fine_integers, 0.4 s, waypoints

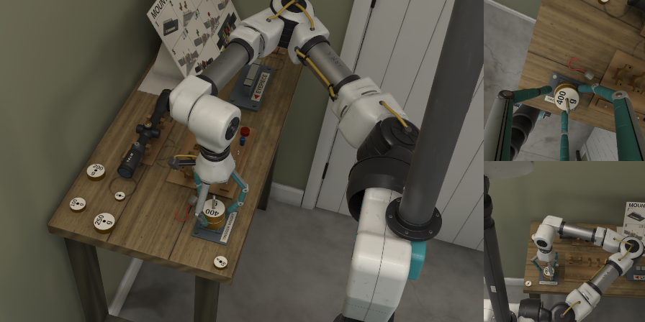R 386 -127 59, 0 -4 -100, -14 -99 4, 64, tips 0 -36 199, 34 20 200, -34 20 199. Camera 179 623 1092, 13 -66 -74, -96 -28 8
38579,-12718,5924,30924,-2126,-15,6384,0,-3618,19903,3406,2034,19961,-3359,2002,19947

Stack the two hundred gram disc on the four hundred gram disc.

38622,-12740,7114,30921,-2126,-16,6428,0,-3772,19903,3341,1925,19964,-3380,1958,19978
